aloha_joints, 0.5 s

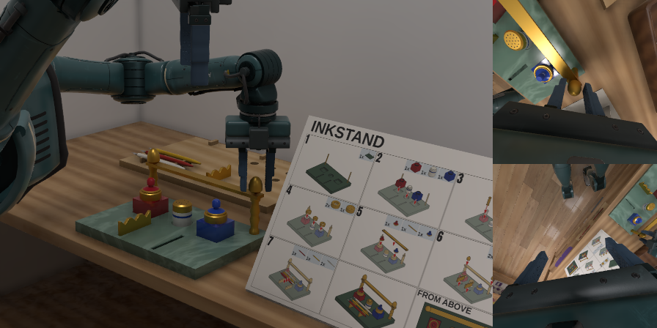R joints 147 33 -105 102 -40 99 -114, 332 -117 401, 0 0 -100, 0 100 0, 110. L joints 72 43 -65 97 -102 103 133, 484 215 116, 0 -1 -100, 99 -12 1, 33. Torso joints 370. Base. Camera 213 -1132 613, 17 93 -32, 98 -17 3
[1.253, 0.752, -1.136, 1.696, -1.778, 1.799, 2.315, 0.30, 2.569, 0.574, -1.836, 1.777, -0.706, 1.720, -1.988, 1.00, 0.370, 0.000, 0.000, 0.000]

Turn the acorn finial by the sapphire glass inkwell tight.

[1.236, 0.742, -1.112, 1.692, -1.791, 1.819, 2.721, 0.19, 2.569, 0.574, -1.837, 1.776, -0.706, 1.719, -1.988, 1.00, 0.370, 0.000, 0.000, 0.000]
